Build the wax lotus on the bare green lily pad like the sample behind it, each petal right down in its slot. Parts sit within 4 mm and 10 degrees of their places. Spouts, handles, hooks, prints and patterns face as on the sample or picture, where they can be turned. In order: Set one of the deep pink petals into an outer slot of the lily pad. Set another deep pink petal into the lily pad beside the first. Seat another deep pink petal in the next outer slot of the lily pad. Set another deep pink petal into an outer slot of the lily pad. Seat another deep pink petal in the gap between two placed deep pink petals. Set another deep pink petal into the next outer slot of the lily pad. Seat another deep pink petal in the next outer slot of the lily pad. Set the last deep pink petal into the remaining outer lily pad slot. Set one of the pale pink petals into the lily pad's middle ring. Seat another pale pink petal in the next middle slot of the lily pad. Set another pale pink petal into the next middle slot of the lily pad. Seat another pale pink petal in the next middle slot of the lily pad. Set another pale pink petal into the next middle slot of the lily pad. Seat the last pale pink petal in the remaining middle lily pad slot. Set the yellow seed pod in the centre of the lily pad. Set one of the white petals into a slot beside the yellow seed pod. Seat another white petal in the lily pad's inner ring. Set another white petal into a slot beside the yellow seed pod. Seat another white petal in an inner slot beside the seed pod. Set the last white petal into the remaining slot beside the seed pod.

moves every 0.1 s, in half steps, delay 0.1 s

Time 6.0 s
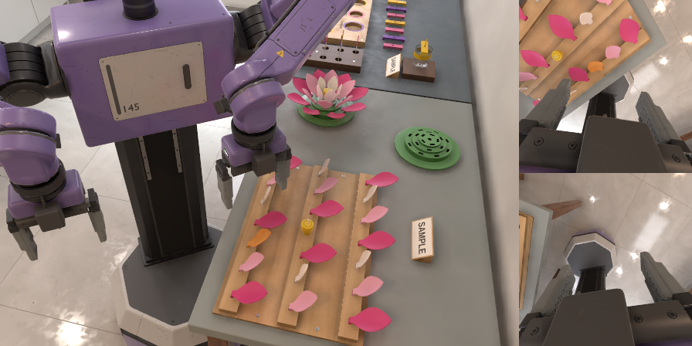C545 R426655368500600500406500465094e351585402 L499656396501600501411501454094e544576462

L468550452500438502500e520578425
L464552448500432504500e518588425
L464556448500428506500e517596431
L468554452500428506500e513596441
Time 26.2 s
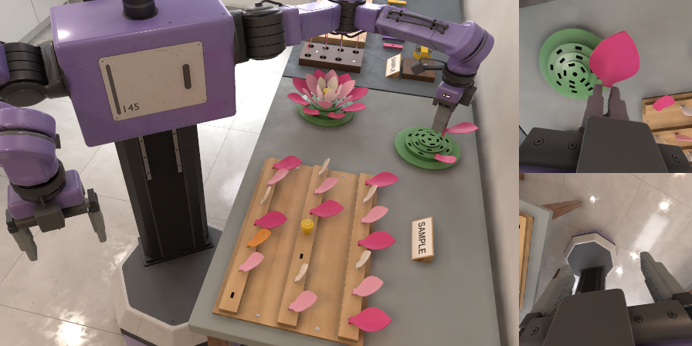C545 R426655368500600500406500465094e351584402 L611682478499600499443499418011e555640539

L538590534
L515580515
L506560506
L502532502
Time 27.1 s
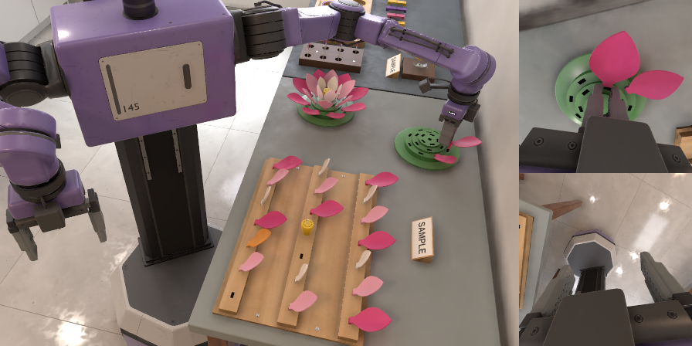C545 R426655368500600500406500465094e351584402 L621700486500600500442500419011e555645538

L498512502e498514498
L498516502e498508500
L500514500e500502500
L500512500
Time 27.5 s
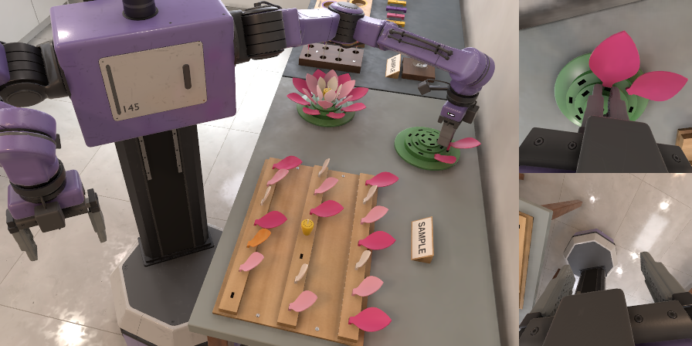C545 R426655368500600500406500465094e351584402 L621702486500600500442500419011e555646538

L500512500
hold
hold
hold
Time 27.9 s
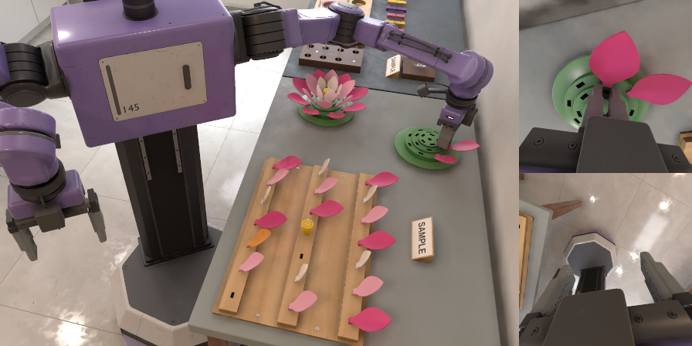C545 R426655368500600500406500465094e351585402 L621703486500600500442500419011e555646538

L500500500
hold
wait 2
L500500500500500500510
L500500500500500500506
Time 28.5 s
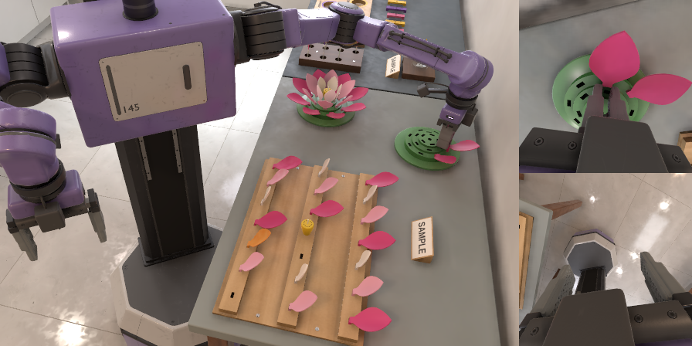C545 R426655368500600500406500465094e351585402 L621703486500600500442500419011e555646538

hold
L500494500
L500484500
L500480500500480500500
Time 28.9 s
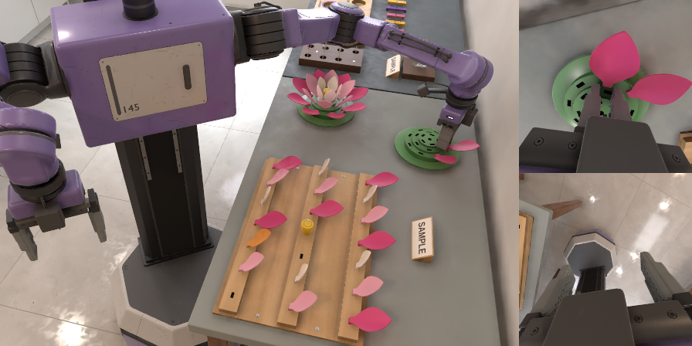C545 R426655368500600500406500465094e351585402 L621703486500600500442500419017e555646538

L500482500500456500500
L502488498500422500500
L502494498500396500500e504484500
L504498498498376500500
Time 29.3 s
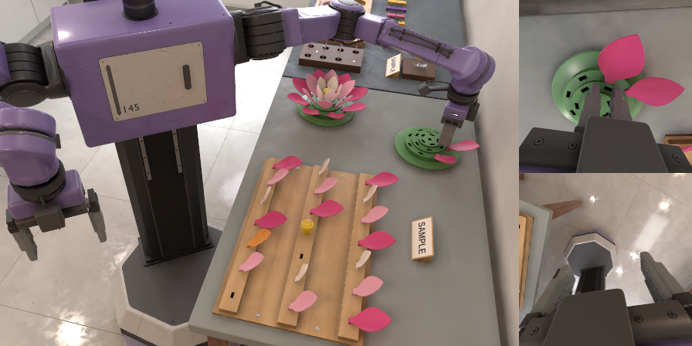C545 R426655368500600500406500465094e351585402 L621700486500600500461500408017e555644538

L504500498498368500483
L506500496500364500500e508480496
L506500494500366500500
L506504494500388500500
